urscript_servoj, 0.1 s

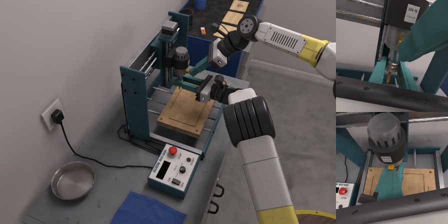R joints -4 43 15 57 13 55 -54, 799 86 256, 32 58 -75, 87 -49 -1, 0. L joints -6 48 20 92 56 -78 -49, 831 124 201, 80 59 -10, 59 -80 0, 26. Camera 87 474 915, 63 -25 -74, -37 -93 1
servoj([-0.0765, 0.7565, 0.2697, 0.9946, 0.2295, 0.9630, -0.9376]) # right
rq_move(255) # right
servoj([-0.1033, 0.8432, 0.3473, 1.6073, 0.9701, -1.3569, -0.8626]) # left
rq_move(194) # left

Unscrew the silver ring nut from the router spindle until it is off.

servoj([-0.0769, 0.7574, 0.2733, 0.9940, 0.2335, 0.9543, -0.9403]) # right
servoj([-0.0421, 0.7714, 0.3422, 1.7346, 0.8138, -1.2279, -0.7829]) # left
rq_move(217) # left
